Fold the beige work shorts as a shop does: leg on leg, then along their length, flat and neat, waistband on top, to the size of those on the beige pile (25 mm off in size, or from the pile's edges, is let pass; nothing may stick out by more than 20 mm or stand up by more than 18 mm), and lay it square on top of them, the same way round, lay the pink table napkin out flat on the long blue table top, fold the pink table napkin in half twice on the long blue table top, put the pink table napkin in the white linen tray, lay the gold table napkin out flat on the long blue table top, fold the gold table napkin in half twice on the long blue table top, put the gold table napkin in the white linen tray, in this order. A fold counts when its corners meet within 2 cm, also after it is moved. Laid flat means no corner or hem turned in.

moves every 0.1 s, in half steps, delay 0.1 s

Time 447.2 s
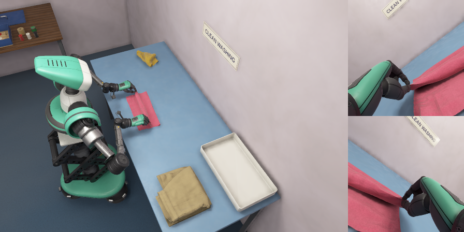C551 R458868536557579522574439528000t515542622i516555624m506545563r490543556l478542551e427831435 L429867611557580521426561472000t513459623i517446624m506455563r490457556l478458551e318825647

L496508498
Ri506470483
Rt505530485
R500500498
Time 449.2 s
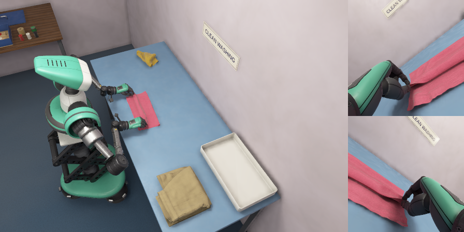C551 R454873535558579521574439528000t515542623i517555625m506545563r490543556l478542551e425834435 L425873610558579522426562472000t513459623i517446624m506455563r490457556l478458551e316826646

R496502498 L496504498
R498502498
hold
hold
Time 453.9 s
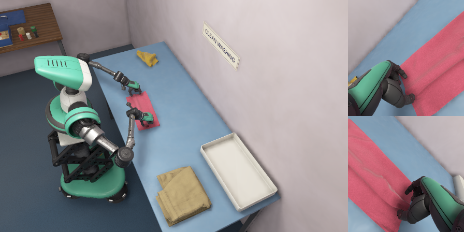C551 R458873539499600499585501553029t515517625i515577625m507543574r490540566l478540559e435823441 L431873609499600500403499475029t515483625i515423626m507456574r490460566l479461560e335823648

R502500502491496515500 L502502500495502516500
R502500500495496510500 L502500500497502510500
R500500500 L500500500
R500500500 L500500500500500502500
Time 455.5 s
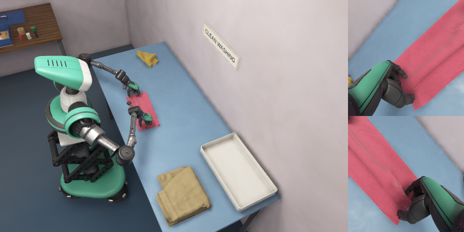C551 R453874537486598490581518557029t515517625i515577625m507543574r490540566l478540559e436823443 L426873607483598496404483478029t515483625i515423626m507456574r490460566l479461560e338823648

R484498493 L486500493
R484500493 L484500493
R484500493 L486498493
R486500493 L486498493
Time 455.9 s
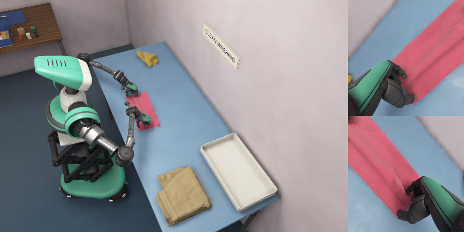C551 R450874536486598490581518557029t515517625i515577625m507543574r490540566l478540559e435822441 L423873606483598496404483478029t515483625i515423626m507456574r490460566l479461560e336823648

R484500493 L486500493
R484498493500502500500 L486500495
R484498495 L486498495
R486498495 L486498493
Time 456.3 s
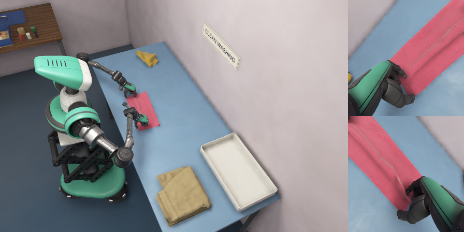C551 R446874535486598490581517556029t515517625i515577625m507543574r490540566l478540559e435822440 L420873604483598496404483478029t515483625i515423626m507456574r490460566l479461560e334822649

R486500495 L488500493
R488500495 L488500495
R492500497 L492500497
R494500496 L494500496e498492502
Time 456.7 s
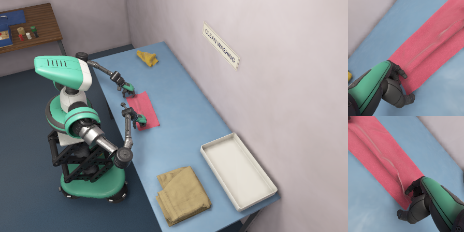C551 R444874534486598490581517556029t515517625i515577625m507543574r490540566l478540559e434822439 L418873603483598496404483478029t515483625i515423626m507456574r490460566l479461560e332822649

hold
hold
L500498500
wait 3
R500498500502498502500
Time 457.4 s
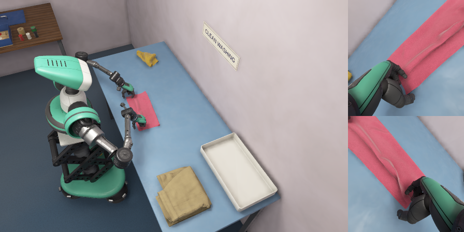C551 R443874533486598490581518556029t515517625i515577625m507543574r490540566l478540559e434822438 L417873603483598496404482478029t515483625i515423626m507456574r490460566l479461560e332821649

R500498502504496504500 L500496500502502498500
R498500504508492505500 L498492500502506498500
R498500506510490507500 L498488500500508498500
R499500510513488511500 L496482502500510498500
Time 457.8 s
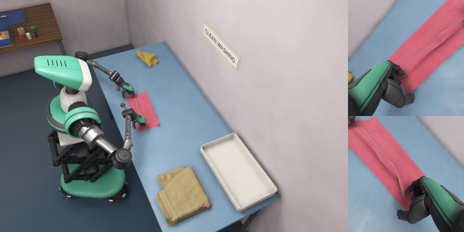C551 R443874534483598493578518560029t515517625i515577625m507543574r490540566l478540559e433821437 L417872603484599497403484481029t515483625i515423626m507456574r490460566l479461560e331820649

R495498516515488513500 L496476506502510498500
R493498522515486513500 L496470506502512498500
R494500526515486511500 L496468506500512498500
R494500524513488509500 L497470508500514496500
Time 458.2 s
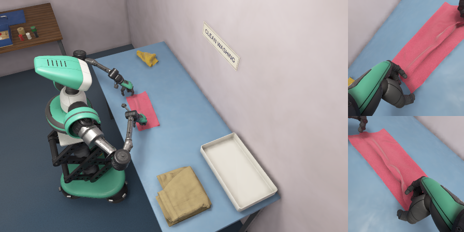C551 R442873538475597501570518569029t515517625i515577625m507543574r490540566l478540559e432821435 L416867604485599499402485488029t515483625i515423626m507456574r490460566l479461560e329818650

R493500522510492507500 L497474510500518496500t500499500i500501500
R493500520506494506500 L497478512500520496500
R493500518504494506500 L497480514498522496500t500498500
R493500520502494504500 L499480520498522496500t500499500i500501500
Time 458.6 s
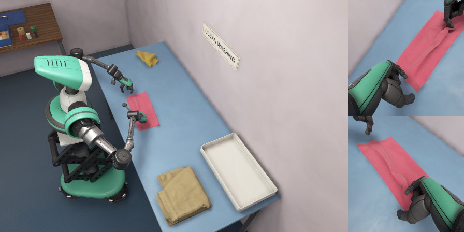C551 R440874543469595505565517574029t515517625i515577625m507543574r490540566l478540559e432822437 L416862606488599501401488501028t515483625i515423626m507456574r490460566l479461560e325814651

R491500523502496504500 L500478526498524496500t500499500i500502500
R490500525502496504500 L500476528498524496500t500495499i500506499m500500499r500500499l500500499
R490500525504496502500 L500474532500522494500t500499500i500501500m499500500l500501500
R492500527504496502500 L500476532500522496500l500500501
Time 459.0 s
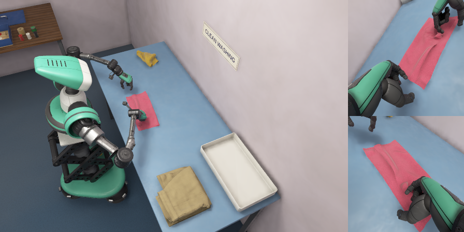C551 R438874548466594506562517577029t515517625i515577625m507543574r490540566l478540559e434824440 L416857611491600501402491519023t515480624i515427625m507456574r490460566l479461559e320810651

R492500527502496504500e511504521 L500476534500520496500t500501500i499500500m500500501l500500501
R492498525502496504500 L500476534498520496500i500501500
R492498525502496502500 L500478534498518496500i500501500
R490500525502496502500 L500478536500518496500t500495499i500505499m500500499l500500499
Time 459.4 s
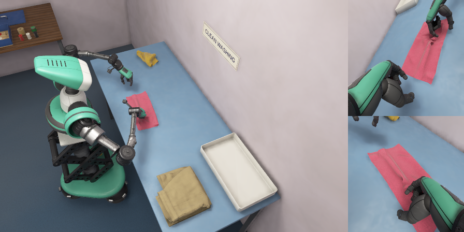C551 R437874553464593507559517579029t515517625i515577625m507543574r490540566l478540559e436825445 L416852619495600501406495533024t515480624i515427625m506456574r490460566l479461560e316807650

R490500525502496502500 L500476536500518498500t500499500i500501500m499500500
R492500525502498502500 L500476534500516498500t500497500i500503500m500500499
R492500525504498502500 L502478534500516498500t500501501i500499501m500500501r500500501
R490500525504496504500 L502478534498516496500t500498500i500503500m501500500r499500500
